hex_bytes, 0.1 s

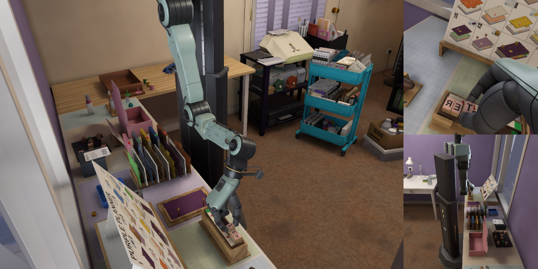R 63 780 694, 24 95 -19, -89 14 -43, 8, tips 20 37 148, 21 74 150, 8 54 76, -13 52 67. Base. Camera 888, -2 52 85, 100 4 0

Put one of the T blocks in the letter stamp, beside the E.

7F9805811800800800FFF800800800800800800800800800800800800800800800
